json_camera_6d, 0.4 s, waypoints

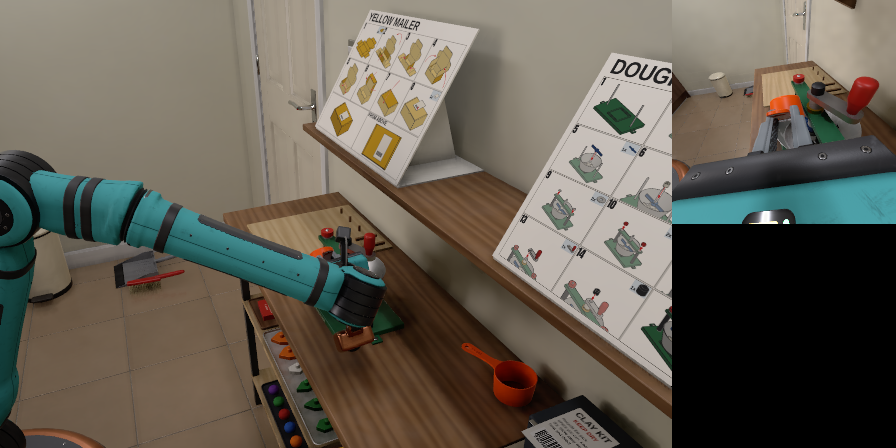R -18 72 1103, -23 -21 95, 95 -27 17, 18. Base. Camera 722, -2 -89 -45
{"arm": {"position": [-0.018, 0.072, 1.103], "rotation": [-0.216, -0.941, -0.262, 0.949, -0.265, 0.169], "gripper": 0.018}, "base": [0.000, 0.000, 0.000]}

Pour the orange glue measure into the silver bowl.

{"arm": {"position": [-0.019, 0.070, 1.103], "rotation": [-0.217, -0.944, -0.249, 0.949, -0.263, 0.172], "gripper": 0.000}, "base": [0.000, 0.000, 0.000]}
